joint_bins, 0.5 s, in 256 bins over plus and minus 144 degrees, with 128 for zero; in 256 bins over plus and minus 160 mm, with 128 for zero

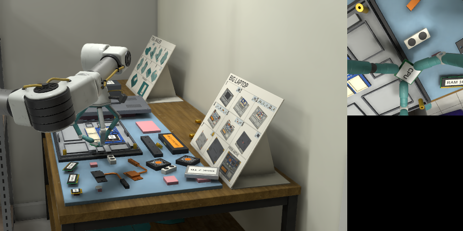R joints 109 57 -82 113 -84 100 27, 497 -199 39, 0 0 -100, -87 -50 0, 29, tips 0 -18 165, 21 10 167, -19 9 167. Torso joints 162. Base. Camera 255 -1649 553, 31 91 -27, 95 -32 1

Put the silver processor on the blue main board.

127 119 129 124 127 128 98 20 128 128 128 128 128 128 128 128 128 128 128 128 128
